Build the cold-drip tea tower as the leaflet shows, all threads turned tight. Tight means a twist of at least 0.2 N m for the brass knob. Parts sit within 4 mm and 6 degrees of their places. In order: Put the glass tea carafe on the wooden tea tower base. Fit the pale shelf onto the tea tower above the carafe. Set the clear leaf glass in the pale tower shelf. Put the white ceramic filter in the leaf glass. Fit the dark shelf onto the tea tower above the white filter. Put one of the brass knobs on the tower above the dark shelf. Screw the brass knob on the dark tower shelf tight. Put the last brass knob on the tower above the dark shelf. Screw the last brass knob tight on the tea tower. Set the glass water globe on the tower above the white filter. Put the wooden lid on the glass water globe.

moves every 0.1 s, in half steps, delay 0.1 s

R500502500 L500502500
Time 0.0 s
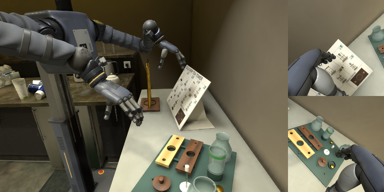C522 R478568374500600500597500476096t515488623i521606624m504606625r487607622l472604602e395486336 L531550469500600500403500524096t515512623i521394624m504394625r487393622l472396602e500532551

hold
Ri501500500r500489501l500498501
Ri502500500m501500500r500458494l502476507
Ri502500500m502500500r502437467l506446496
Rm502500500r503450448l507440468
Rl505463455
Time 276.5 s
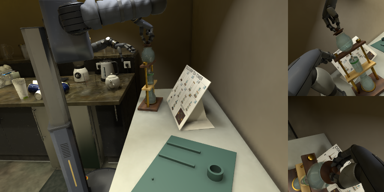C522 R503522535503600498592498539010t515533624i523559625m506557625r490542556l478542551e514478454 L465548575539583460425554539096t515512623i521394624m504394625r487393622l472396602e355542587

R502504499507500502500
R503506498512500503500
R503510495
R502512496t500518494i498488495
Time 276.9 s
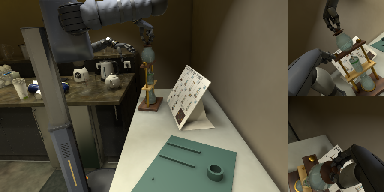C522 R503522536502600503592497539010t515533624i523559625m506557625r490542556l478542551e514479451 L464548575539583460425554539096t515512623i521394624m504394625r487393622l472396602e355542587

R500514500
R498514501
R498512501
R500512500t503519493i498490496
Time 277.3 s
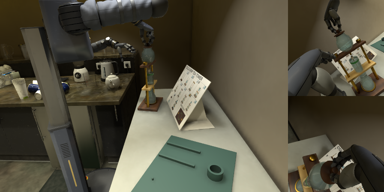C522 R503525535501600503592497539010t513533624i523558625m506557625r490542556l478542551e515481451 L464548575539583460425554539096t515512623i521394624m504394625r487393622l472396602e355542587

hold
hold
hold
hold
Rt502514496i499492497m500494497
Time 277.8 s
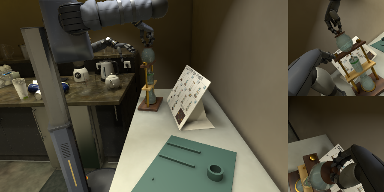C522 R503526535501600503592497539009t513533624i523558625m506557625r490542556l478542551e515482451 L464548575539583460425554539096t515512623i521394624m504394625r487393622l472396602e355542587

Rt501505499i500497499m500498499
Rt500499500i500501500m500501500
Rt500498500i499502500m500502500
Rt500497500i499503500m500503500
Rt500496500i500504500m500504500
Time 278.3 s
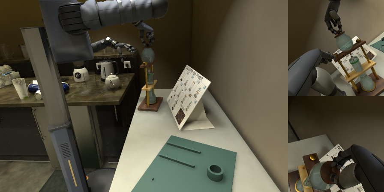C522 R503526535501600503592497539013t513531624i523560625m506559625r490542556l478542551e515482451 L464548575539583460425554539096t515512623i521394624m504394625r487393622l472396602e355542587

Rt501496500i501505500m500507500r500499502l500499501
Rt501498500r500498506l500498505
Rm501504500r500500505l500499504
Rt501500500r500499503l500499502
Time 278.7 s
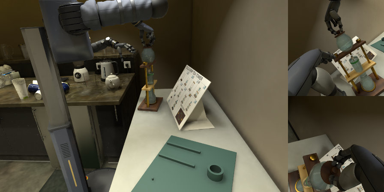C522 R503526535501600503592497539023t514527624i523566625m506565625r490541559l478540553e515482451 L464548575539583460425554539096t515512623i521394624m504394625r487393622l472396602e355542587

Rr500500502l500500502
Rr500500502
Rr500500502
Rr500500502l501500502
Rr500500502
R499498498t500494500i500506500m500505500r500500502
R501474494t500486500i500514500m500514500l500500501
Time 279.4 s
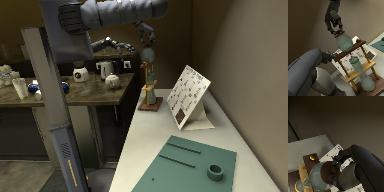C522 R503526535501600503592497539024t515527624i524566625m507567625r490541565l479540558e515482451 L464548575539583460425554539096t515512623i521394624m504394625r487393622l472396602e355542587

R502452486t500495500i500505500m500504500r500499501l500499501
R503458459t500492500i500508500m500508500
R506476427t500487500i500513500m500513500
R510488403t500480500i500520500m500520500e510490406
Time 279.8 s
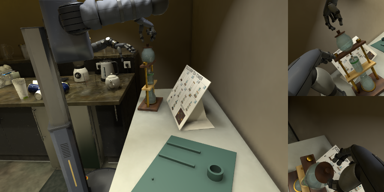C522 R504518532502600503592497539043t515518624i524576625m507576625r490540566l478539559e515478447 L464548575539583460425554539096t515512623i521394624m504394625r487393622l472396602e355542587

R513496393i500515500
R513498390
R509500399
R504500441
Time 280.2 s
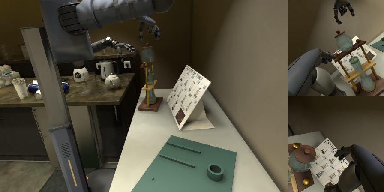C522 R506516509502600504592497539081t515499624i524595625m507595625r490540566l478539559e516478425 L465548575539583460425554539096t515512623i521394624m504394625r487393622l472396602e355542587

R501502482
R500502503
hold
hold
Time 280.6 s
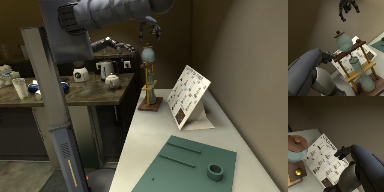C522 R507516501502600504592497539083t515498624i524596625m507595625r490540566l478539559e515479416 L464548575539583460425554539096t515512623i521394624m504394625r487393622l472396602e355542587

hold
R499502496
R499502496
hold
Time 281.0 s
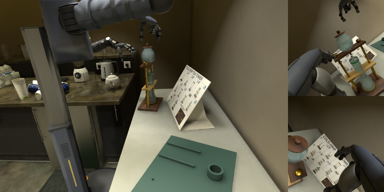C522 R507516501501600503592497539083t515498624i524596625m507595625r490540566l478539559e515479416 L464548575539583460425554539096t515512623i521394624m504394625r487393622l472396602e355542587

hold
hold
hold
hold
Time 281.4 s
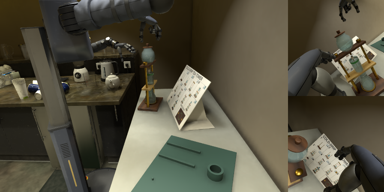C522 R507516501501600503592497539083t515498624i524596625m507595625r490540566l478539559e515479416 L464548575539583460425554539096t515512623i521394624m504394625r487393622l472396602e355542587

hold
hold
hold
hold
